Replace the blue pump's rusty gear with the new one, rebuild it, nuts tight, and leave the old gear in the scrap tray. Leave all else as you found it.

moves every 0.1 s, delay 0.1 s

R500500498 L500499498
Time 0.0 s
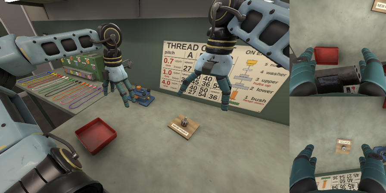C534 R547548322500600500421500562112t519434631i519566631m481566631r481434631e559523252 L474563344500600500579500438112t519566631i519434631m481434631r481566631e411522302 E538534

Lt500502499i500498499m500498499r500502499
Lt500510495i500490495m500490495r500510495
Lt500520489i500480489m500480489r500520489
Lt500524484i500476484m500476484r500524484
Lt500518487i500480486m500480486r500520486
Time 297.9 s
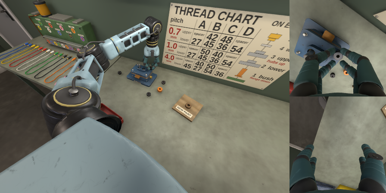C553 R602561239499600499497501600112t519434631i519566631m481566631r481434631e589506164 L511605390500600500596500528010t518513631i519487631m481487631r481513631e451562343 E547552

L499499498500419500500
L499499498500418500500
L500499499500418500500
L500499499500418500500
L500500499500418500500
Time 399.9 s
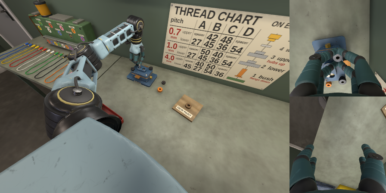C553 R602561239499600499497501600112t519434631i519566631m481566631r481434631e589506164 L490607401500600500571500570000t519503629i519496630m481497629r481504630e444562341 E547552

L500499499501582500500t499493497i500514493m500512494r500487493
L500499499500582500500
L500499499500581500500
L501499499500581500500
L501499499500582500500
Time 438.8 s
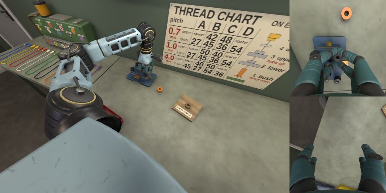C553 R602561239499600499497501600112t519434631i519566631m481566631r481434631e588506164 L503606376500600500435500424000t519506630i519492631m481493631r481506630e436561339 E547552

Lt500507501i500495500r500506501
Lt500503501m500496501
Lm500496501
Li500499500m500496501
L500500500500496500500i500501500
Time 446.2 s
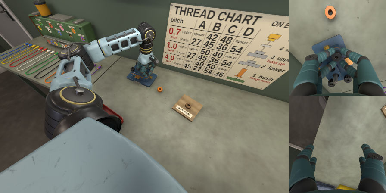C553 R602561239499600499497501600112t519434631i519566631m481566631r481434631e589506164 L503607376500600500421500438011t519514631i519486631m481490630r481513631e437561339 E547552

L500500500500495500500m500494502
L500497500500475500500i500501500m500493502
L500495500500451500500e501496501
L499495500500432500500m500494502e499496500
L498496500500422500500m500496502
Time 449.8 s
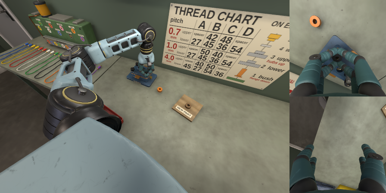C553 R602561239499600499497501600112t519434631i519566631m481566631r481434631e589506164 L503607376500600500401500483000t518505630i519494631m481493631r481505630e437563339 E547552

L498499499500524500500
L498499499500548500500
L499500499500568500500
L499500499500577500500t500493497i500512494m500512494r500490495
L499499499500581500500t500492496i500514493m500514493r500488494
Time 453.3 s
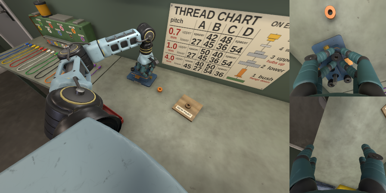C553 R602561239499600499497501600112t519434631i519566631m481566631r481434631e589506165 L503607376500600500425500434011t519513631i519485631m481489630r481513631e436561339 E547552

L500495501500431500500m500492503
L498496502500421500500i500501500m500494502
L495497503500417500500
L494499502500416500500m500499500
L497500500500417500500m500503499
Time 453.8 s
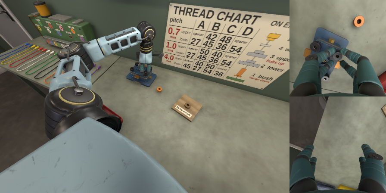C553 R602561239499600499497501600112t519434631i519566631m481566631r481434631e589506164 L503606376500600500514500401010t519513631i519487631m481482633r481513631e436560339 E547552

L501499499500418500500m500505498
L501499498501418500500
L501500499501418500500
L499500499500418500500
L499499499500418500500
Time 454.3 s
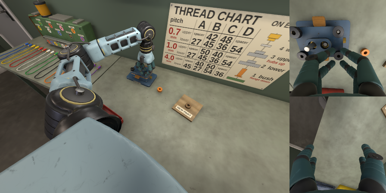C553 R602561239499600499497501600112t519434631i519566631m481566631r481434631e589506164 L503606376500600500595500469008t519513631i519489630m481486631r481513631e436561339 E547552

L499500499500418500500
L500500499500418500500i500497501
L500499499500418500500i500499500
L500499499500418500500
L499499499500418500500
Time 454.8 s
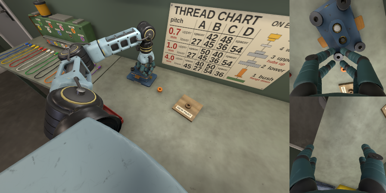C553 R602561239499600499497501600112t519434631i519566631m481566631r481434631e589506164 L503606376500600500577500564010t519513631i519487631m481487631r481513631e436561339 E547552

L498499499500418501500
L497500500499417500500
L498500500499418500500
L500500499500418500500e502499501
L500499499500418500500
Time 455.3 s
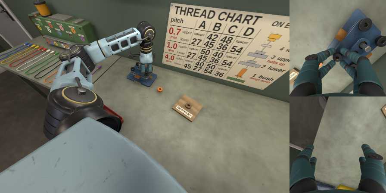C553 R602561239499600499497501600112t519434631i519566631m481566631r481434631e589506164 L503606376500600500467500594010t519513631i519487631m481486631r481513631e437562339 E547552

L500500499500418500500
L499501499500418500500
L499502499500418500500
L499503499500422500500t500495500i500504500m500505500r500495500
L499504499500442500500
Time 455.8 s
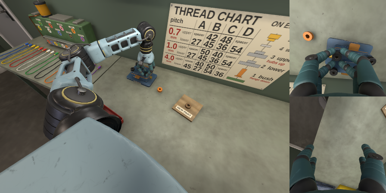C553 R602561239499600499497501600112t519434631i519566631m481566631r481434631e589506164 L503606376500600500401500512008t519512631i519487631m481487631r481509630e437562339 E547552

L499503499500466500500t500495500i500504500r500498501
Lt500495500i500504500m500499500r500497501
Lt500496500i500504500r500497500
Li500505500r500497500
Lt500498499i500503499m500504499r500497499
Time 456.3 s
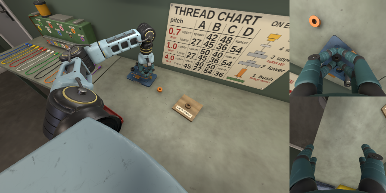C553 R602561239499600499497501600112t519434631i519566631m481566631r481434631e589506164 L503607376500600500402500483000t519506631i519492632m481489631r481505631e437563339 E547552

Lt500494497i500509496m500511496r500491496
Lt500490495i500515492m500516493r500486493
Lt500492496i500512494m500512495r500490495
Lt500493497
L499499499500504500500
L499499499500525500500
L499499499500549500500
L499499499500568500500
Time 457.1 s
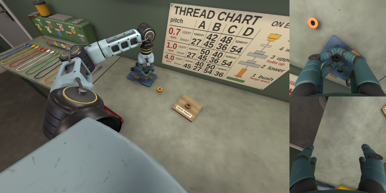C553 R602561239499600499497501600112t519434631i519566631m481566631r481434631e589506164 L503607376500600500400500503000t519504630i519492631m481492630r481504630e437562339 E547552

L499499499500577500500i500513494m500511495r500489495
L500499499500581500500t500492496i500514493m500513494r500488494
L499499498500582500500t500491495i500516492m500515493r500486492
L499499498500582500500
L499499498500582500500
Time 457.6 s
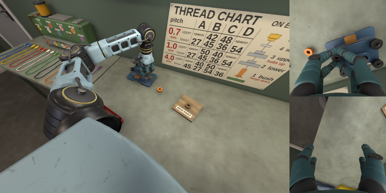C553 R602561239499600499497501600112t519434631i519566631m481566631r481434631e588506164 L503607376500600500445500584000t519503630i519492631m481492630r481504630e437562338 E547552

L498499498500582500500
L498499497500582500500
L498499498500582500500r500485492
L497499498500583500500
L497499498500583500500
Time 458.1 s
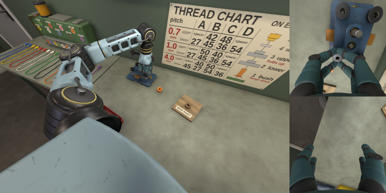C553 R602561239499600499497501600112t519434631i519566631m481566631r481434631e588506164 L503607376500600500560500580000t519504630i519493631m481493630r481504631e436562339 E547552

L497499499500582500500
L497499499500582499500
L498499499500582499500
L498499499500582499500
L498499499501582500500
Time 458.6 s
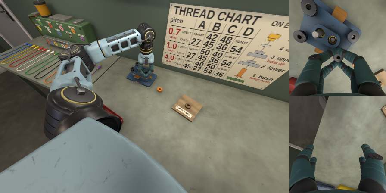C553 R602561239499600499497501600112t519434631i519566631m481566631r481434631e589506164 L503607376500600500598500481000t519502629i519495630m481493630r481504631e436561339 E547552

L500499499500582500500
L501499499500583500500
L501499497500583500500
L500499497500583500500
L500499496500582500500
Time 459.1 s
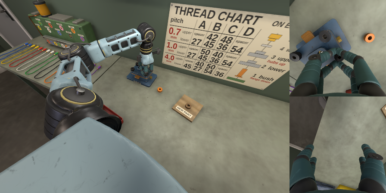C553 R602561239499600499497501600112t519434631i519566631m481566631r481434631e588506163 L503607376500600500526500404000t520500628i519493631m481493630r481504630e436561338 E547552

L499499496500582500500t499495498
L498499497500582500500t499499499i500511494m500509495r500491495
L498499498500578500500t499507502i500502498m500501499r500501499
L498499499500558500500t499513503i500496500m500495501r500508501
Lt499512503i500496500m500495501r500508501
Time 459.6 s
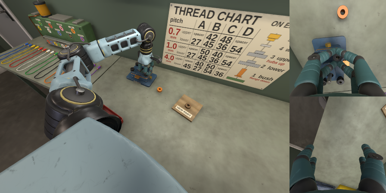C553 R602561239499600499497501600112t519434631i519566631m481566631r481434631e588506164 L503607376500600500429500429000t519505629i519490631m481492630r481507631e436561339 E547552

Lt499510502m500494501
Lt500504500i500499499m500494501
L500500500t500501500m500493502
Lt500499500m500492502r500501500
L500500500500496500500
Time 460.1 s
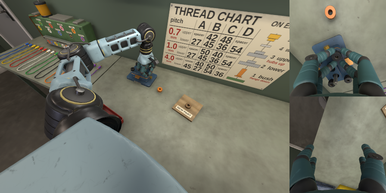C553 R602561239499600499497501600112t519434631i519566631m481566631r481434631e589506164 L503607376500600500421500439011t519514631i519486631m481491630r481513631e436561339 E547552

L500497500500477500500m500491503
L500495500500454500500m500491503e503497502
L499495501500435500500m500491503
L498497501500426500500
L495498502500422500500
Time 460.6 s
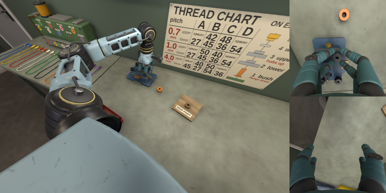C553 R602561239499600499497501600112t519434631i519566631m481566631r481434631e588506165 L503606376500600500466500406010t519513631i519487631m481484632r481513631e436560340 E547552

L495499502500421499500m500498501
L498500500500421500500m500503499
L501499499500422500500m500505499
L501499498500422500500
L500499499500422500500m500503499
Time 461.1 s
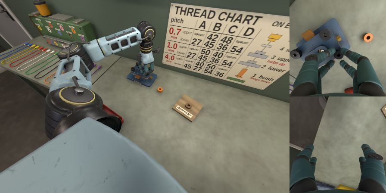C553 R602561239499600499497501600112t519434631i519566631m481566631r481434631e589506164 L503606376500600500566500425011t519514631i519487631m481485632r481513631e436560339 E547552

L499499499500422500500m500502499
L499499499500423500500
L500500499500423501500i500499501
L500500499500423501500
L500500499500422500500
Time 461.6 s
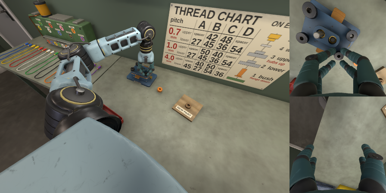C553 R602561239499600499497501600112t519434631i519566631m481566631r481434631e589506164 L503606376500600500598500520010t519513631i519487631m481487631r481513631e437561339 E547552

L499499499500422500500
L499500498500422500500
L499501498500422500500
L498503499500422501500
L497504501500426500500t501494500i500505500m500505500r500494500
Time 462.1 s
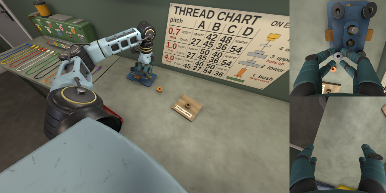C553 R602561239499600499497501600112t519434631i519566631m481566631r481434631e588506164 L503606376500600500531500595011t518514631i519487631m481487631r481513631e436562339 E547552

L499504500500446500500
L500502499500468500500t500494500i500505500m500505500r500499500
L499501499t500494500i500505500m500500499
Lt500498499i500502499m500503499r500497499
Lt500497498i500506497m500507497r500491497
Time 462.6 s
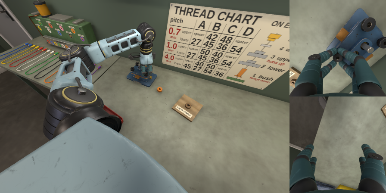C553 R602561239499600499497501600112t519434631i519566631m481566631r481434631e589506164 L503607376500600500483500599000t519506632i519492631m481489631r481510631e436562339 E547552

Lt500494496i500511494m500513494r500486494
Lt500491495i500515492m500517492r500483492
Lt500497499i500506498m500508497r500493497
L498499498500504500500t500497499i500506498r500494498
L498499498500524500500t500493497i500511495m500512495r500488495
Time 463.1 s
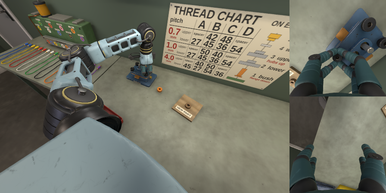C553 R602561239499600499497501600112t519434631i519566631m481566631r481434631e588506164 L503607376500600500484500599000t519506630i519494630m481493630r481506630e436562339 E547552

L498499498500547500500t500491495i500514492m500515493r500485492
L497499498500565500500
L497499499500574500500t500491496i500514493r500485492
L497499499501578500500e500495501
L497499499501579500500
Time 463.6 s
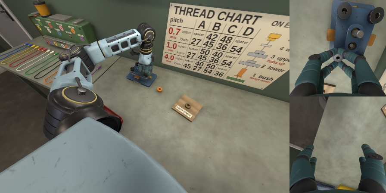C553 R602561239499600499497501600112t519434631i519566631m481566631r481434631e588506164 L503607376500600500557500582000t519505630i519494630m481495630r481506630e436562339 E547552

L497499499501579500500
L498499499500579500500
L498499499500579500500
L498499499500579500500
L499499499500579500500
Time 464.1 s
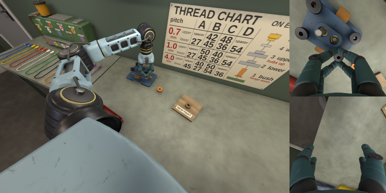C553 R602561239499600499497501600112t519434631i519566631m481566631r481434631e589506164 L503607376500600500600500501000t519505630i519494630m481495630r481506631e436561339 E547552

L499499499500579500500
L499499499500578500500
L500499498500578500500
L499499497500578500500
L499499497500579500500
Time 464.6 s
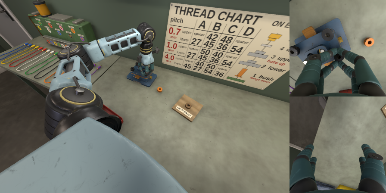C553 R602561239499600499497501600112t519434631i519566631m481566631r481434631e588506164 L503607376500600500541500409000t519505630i519494630m481495630r481506630e436560338 E547552

L498499497500579500500
L498499497500579500500t499492496
L498499497500578500500t499496498i500510495m500508496r500490495
L497499498500574500500t499503500i500501499m500499500r500500499
L497499499500555500500t499508501i500495500m500493501r500506500
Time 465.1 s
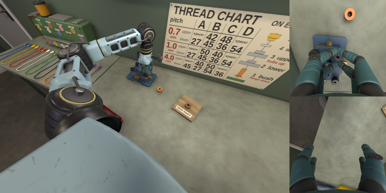C553 R602561239499600499497501600112t519434631i519566631m481566631r481434631e588506164 L503607376500600500441500419000t519505630i519492631m481494630r481506630e436560339 E547552

Li500494501m500493501r500507501
L499500499500514501500t500507501i500495500
L499500500t500503501m500494502
Lt500501500
Lm500494502
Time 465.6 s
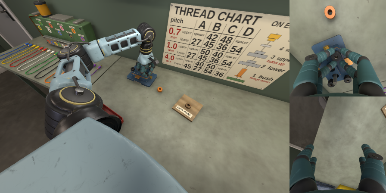C553 R602561239499600499497501600112t519434631i519566631m481566631r481434631e589506164 L503607376500600500421500439012t518514631i519486631m481491630r481513631e436560339 E547552

L500500500m500493502
L500497500m500492502
L500494500i500501500
L500491500m500492502
L500491500500497499500t500506500i500495500m500486501r500507500
L500491499500479499500t500511500i500489500m500487500r500512500
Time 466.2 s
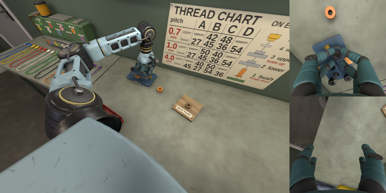C553 R602561239499600499497501600112t519434631i519566631m481566631r481434631e589506164 L503605376500600500421500438013t518515631i519485631m481482632r481514631e436560339 E547552

L500491498500457500500i500490500m500493499
L501492497500440500500
L502493497500432500500m500501500
L503495497500429500500m500501500
L503496497500428500500
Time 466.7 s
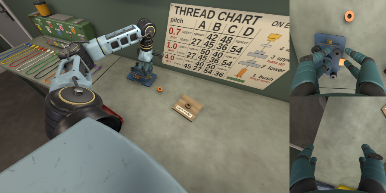C553 R602561239499600499497501600112t519434631i519566631m481566631r481434631e589506164 L503602376500600500482500402033t518524631i519475631m481475631r481525631e437560339 E547552

L503497497500428500500e502498501
L503497497501428500500
L503497497501428500500
L503498496500428500500
L503499496500428500500
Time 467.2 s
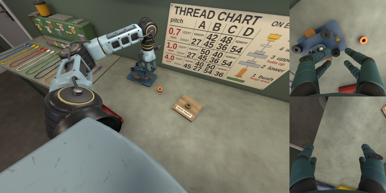C553 R602561239499600499497501600112t519434631i519566631m481566631r481434631e589506164 L505602375500600500572500430033t518524631i519475631m481475631r481525631e438560340 E547552

L503500496500428500500
L503500497500428500500
L503501497500428500500
L503502497500428500500
L503503497500428500500
